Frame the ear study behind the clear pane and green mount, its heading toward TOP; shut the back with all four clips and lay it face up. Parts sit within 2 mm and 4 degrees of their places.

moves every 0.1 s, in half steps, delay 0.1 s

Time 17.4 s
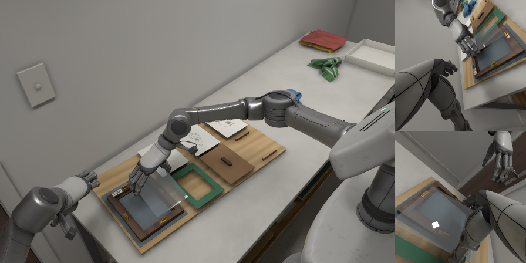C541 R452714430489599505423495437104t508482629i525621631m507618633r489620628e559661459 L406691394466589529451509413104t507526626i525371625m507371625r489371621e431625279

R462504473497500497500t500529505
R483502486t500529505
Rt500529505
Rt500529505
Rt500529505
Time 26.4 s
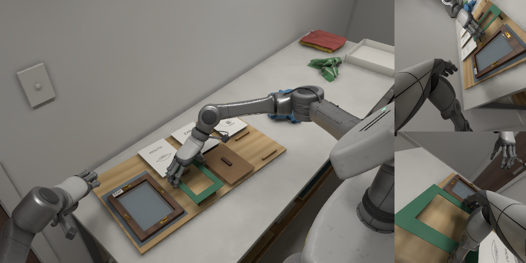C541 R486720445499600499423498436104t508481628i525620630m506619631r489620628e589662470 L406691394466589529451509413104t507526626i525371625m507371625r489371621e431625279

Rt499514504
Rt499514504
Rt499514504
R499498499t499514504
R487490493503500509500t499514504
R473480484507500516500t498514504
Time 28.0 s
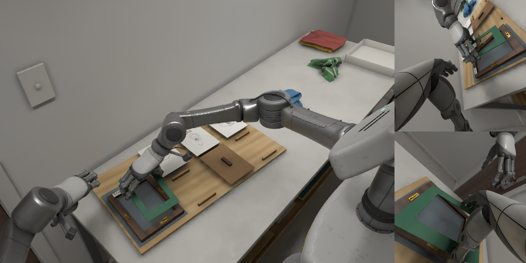C541 R447714427483598511423494436104t508480628i525620631m506619632r490620627e559659459 L406691394466589529451509413104t507526626i525371625m507371625r489371621e431625279

R482510490500500494500t498515504
Rt498515504r500499500
Rt498514504r500499500
Rt498514504
R503500500499500501500t498514504
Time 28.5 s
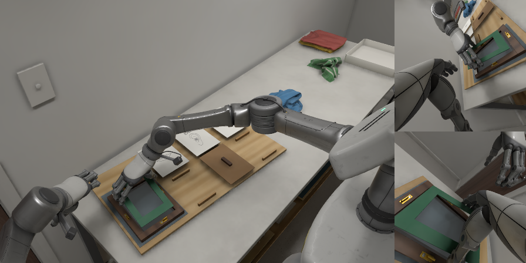C541 R443716426486599511423496436104t508481628i525620630m506619632r489621627e551660454 L406691394466589529451509413104t507526626i525371625m507371625r489371621e431625279

R504506499494502500500t498514504
R504514499493502499500t498514504
R504520499493502499500t498514504
R504520499494500500500t498514504
R506516500t498514504
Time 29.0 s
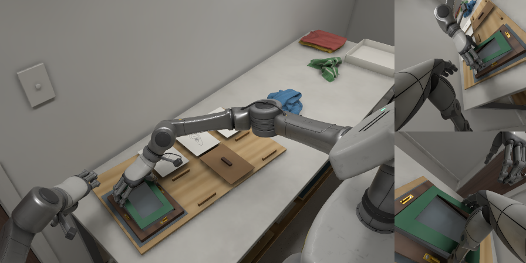C541 R443720425487599506422494437104t508481628i525620630m506619632r489621627e551663453 L406691394466589529451509413104t507526626i525371625m507371625r489371621e431625279

R504512501t498514504i499492502r500499500
R503506500t498514504
Rt498514504
R506500500t498514504
R508498500t498514504
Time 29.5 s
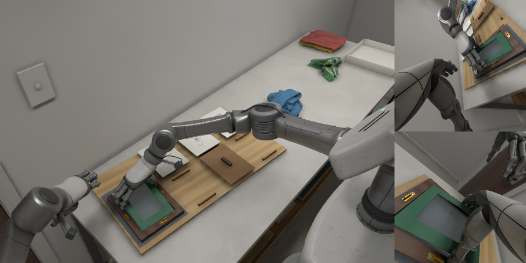C541 R443722425487599505423493437104t508481628i525620630m506619632r489621626e552665452 L406691394466589529451509413104t507526626i525371625m507371625r489371621e431625279

R508498500t498514504
R507498499t498514504
R504502499501500499500t498514504
R503502497504500496500t498514504
R501502496504500496500t498514504
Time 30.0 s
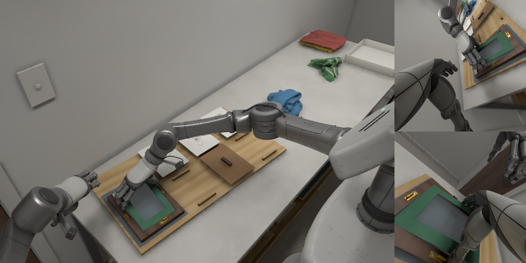C541 R444723425488599506422494437104t508481628i525620630m506619632r489621626e552665453 L406691394466589529451509413104t507526626i525371625m507371625r489371621e431625279

R501502496504500496500t498514504
Rt498514504
R501498499t498514504
Rt498514504
Rt498514504i500493503
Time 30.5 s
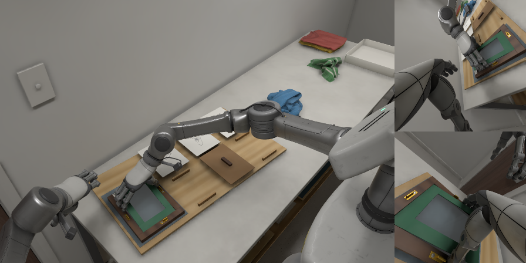C541 R444724425490599508422498437104t508481628i525620630m506619632r489621626e550664452 L406691394466589529451509413104t507526626i525371625m507371625r489371621e431625279

Rt498510503i500495502r500499500
Rt499503501i500498501m500499500r500499500
Rt500499500i499500500m500501500r500501500
Rt500500499i500500499m500501499
Rt500500499i500501499m500501499r500502499
Rt500499499i500501499m500501499
Rt500497499i500503498m500503498r500503497
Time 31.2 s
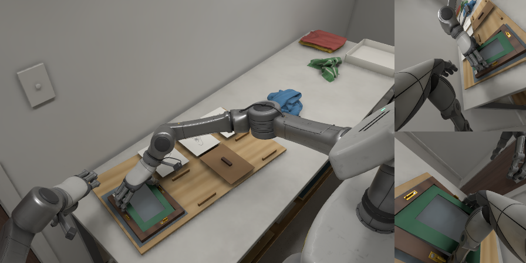C541 R444724425490599509422498437104t508479627i525622629m506621630r489623625e550664452 L406691394466589529451509413104t507526626i525371625m507371625r489371621e431625279

Rt499494498i500506496m500506496r500505496
Rt500496499i500505497r500504497
Rt500499500i500502499r500502499
R503494500
R503478500
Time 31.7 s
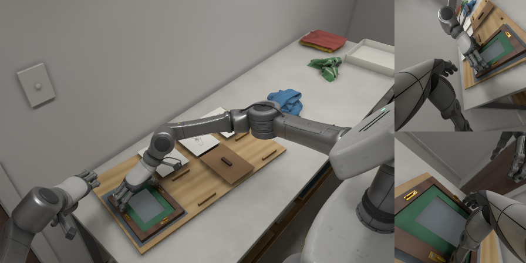C541 R444724425490599508422498437104t507475626i525628625m506627627r489627622e550664452 L406691394466589529451509413104t507526626i525371625m507371625r489371621e431625279

R507462504
R522452526503500503500r499500500
R539452549504500504500
R556462569506500506500
R564474580506500506500
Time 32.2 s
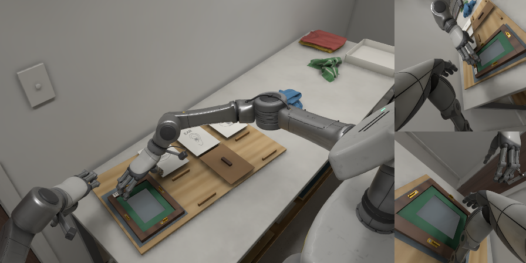C541 R449714431488599511422498437104t507475626i525627626m506627627r488627622e555659457 L406691394466589529451509413104t507526626i525371625m507371625r489371621e431625279

R567482586506500506500
R566482584506498506500
R566486584507498507500
R567488586507500507500
R567494586507500507500
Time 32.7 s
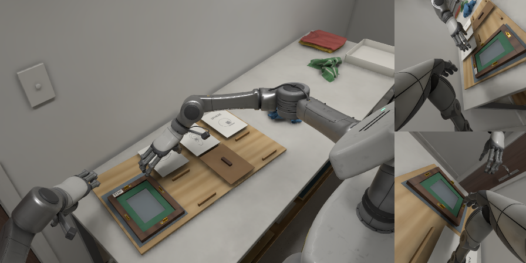C541 R465710453482597517423496436104t507475626i525627626m506627627r488627622e575657467 L406691394466589529451509413104t507526626i525371625m507371625r489371621e431625279

R567498586508500506500
R567502586508500506500
R566506584507500507500
R567510586507500507500
R566512584507500507500
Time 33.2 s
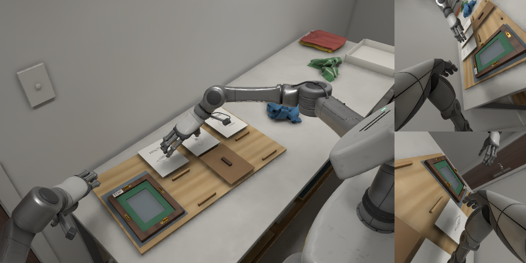C541 R482710476475594523424495436104t507475626i525627626m506627627r488627622e594659472 L406691394466589529451509413104t507526626i525371625m507371625r489371621e431626279

R561510580507500504500
R557510573507500504500
R545508557506500506500
R532506539
R517502520
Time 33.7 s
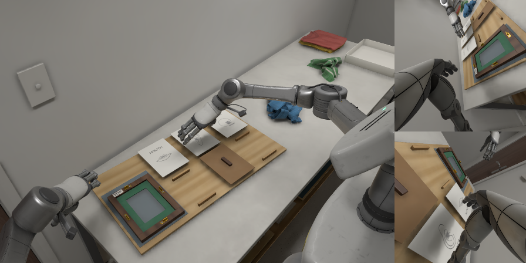C541 R496713494470592527424495435104t507475626i525627626m506627627r488627622e607662472 L407691394466589529451509413104t507526626i525371625m507371625r489371621e431626279

R506498506
hold
hold
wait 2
R500498497
hold
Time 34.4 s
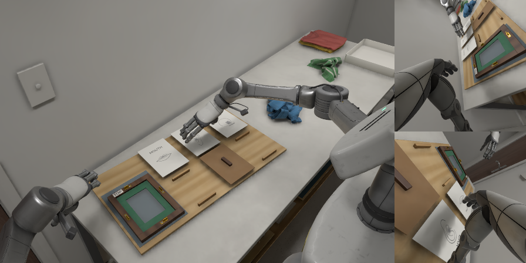C541 R497713496471591528424495435104t507475626i525627626m506627627r488627622e609663472 L407691395466589529451509413104t507526626i525371625m507371625r489371621e431625279

hold
hold
R500502500496500496500
R497506503492500491500
R494512506486500486500
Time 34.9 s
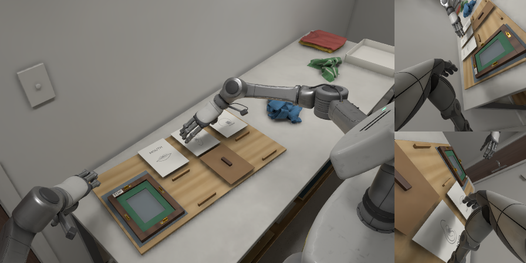C541 R497714496472592527424495435104t507475626i525627626m506627627r488627622e608663472 L407691394466589529451509413104t507526626i525371625m507371625r489371621e431625279

R494518508480500480500
R491520508478500477500
R491520508476500476500
R491520508478502477500
R493522507480502480500
